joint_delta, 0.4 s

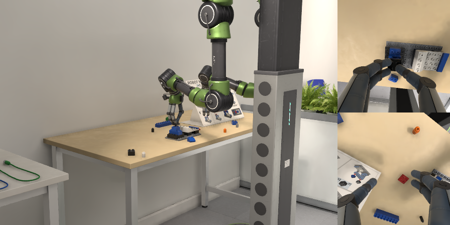R joints -21 -8 118 -39 -96 -113, 421 -162 883, 0 0 -100, -58 82 0, 74, tips 0 -46 145, 12 45 146, -12 45 146. L joints -4 -10 119 39 -101 106, 392 137 880, 1 2 -100, 3 -100 -2, 8, tips 0 13 144, 12 -13 146, -12 -13 146. Torso joints 661. Base. Camera -1076 1775 1310, 67 -72 -17, -73 -68 0

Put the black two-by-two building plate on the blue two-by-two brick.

R500500501500500500500t500500500i500500500m500500500 L498502493496497497492t500487494i500511496m500511496 B500500500
